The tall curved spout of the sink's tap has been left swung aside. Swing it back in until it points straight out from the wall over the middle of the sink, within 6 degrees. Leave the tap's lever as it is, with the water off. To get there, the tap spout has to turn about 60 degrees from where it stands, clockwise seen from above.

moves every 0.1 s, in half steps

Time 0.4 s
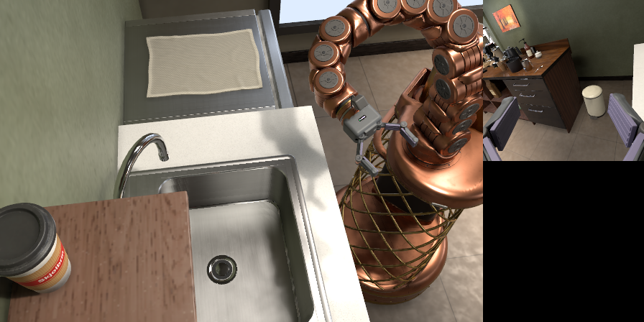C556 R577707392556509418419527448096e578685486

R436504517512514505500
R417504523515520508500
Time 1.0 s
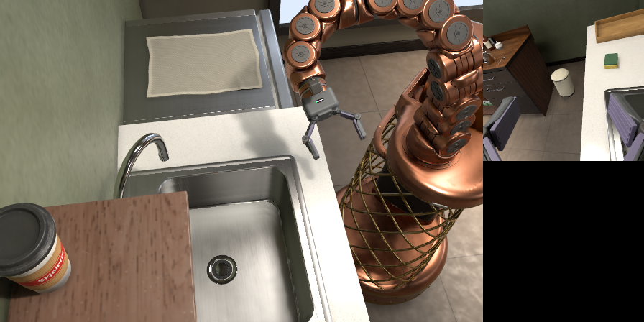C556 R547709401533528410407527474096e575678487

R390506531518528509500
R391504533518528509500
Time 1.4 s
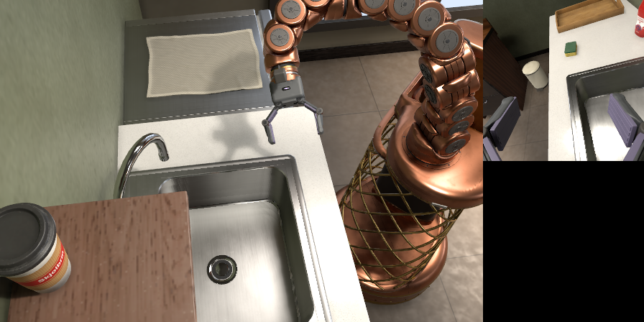C556 R523710408514541410403523496096e571676485

R391504533516530510500
R388504532516530510500
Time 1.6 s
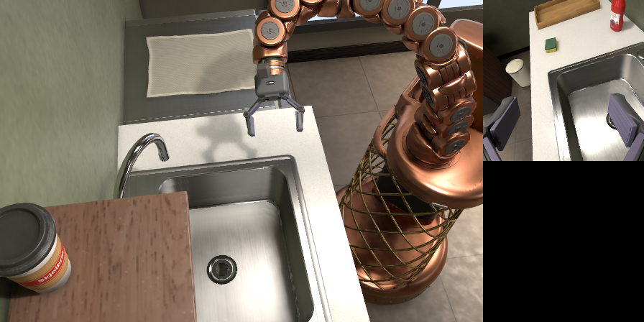C556 R512710412503547412402520507096e568676483

R388506530516532510500
R390504529516532512500
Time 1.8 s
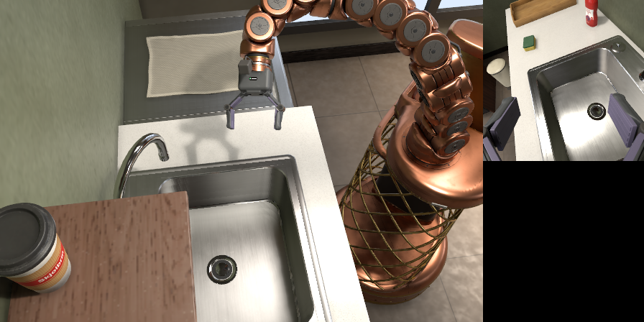C556 R500711415492552415403516519096e564676481

R392504529516532512500
R388508526516534512500
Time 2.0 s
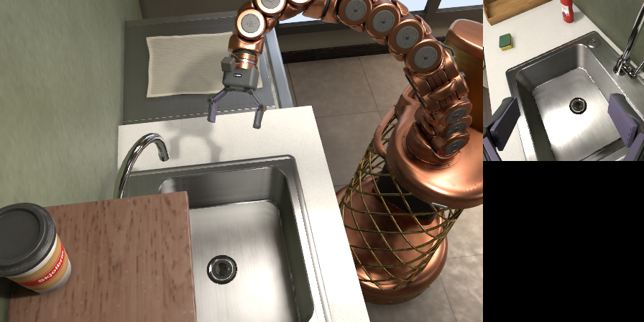C556 R488712419481557420405511530096e560677479

R390508525516536512500
R391508521514536512500
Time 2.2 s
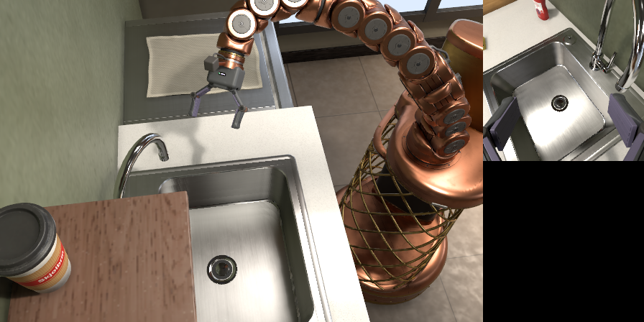C556 R477713421470561427410506542096e556678475

R396510517514536512500
R411508512514532512500
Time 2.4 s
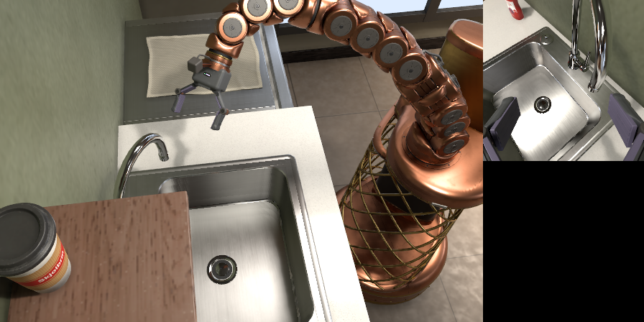C556 R466714423459563434415500553096e552680471

R429508508510526511500
R451504505508520510500
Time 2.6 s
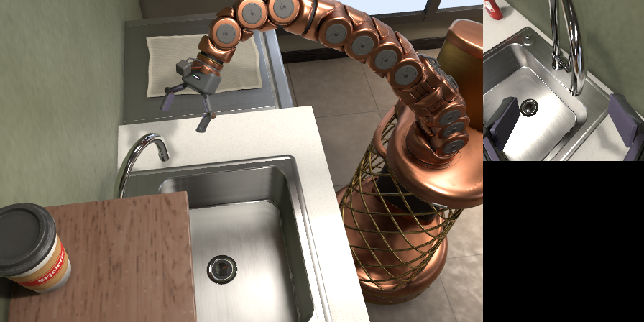C556 R460715424453564440419496559096e549682468

R469502502504514507500
R483500499503508503500
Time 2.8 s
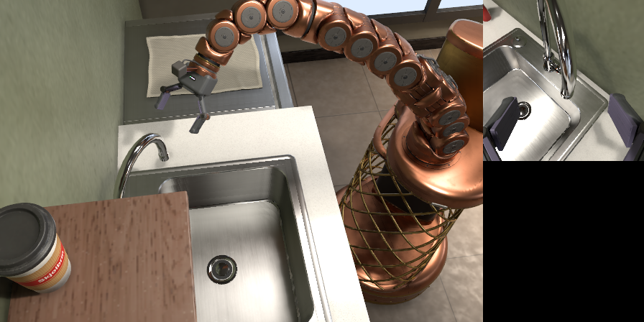C556 R457715424449564443422493562096e548682466

R494500500501504502500
hold
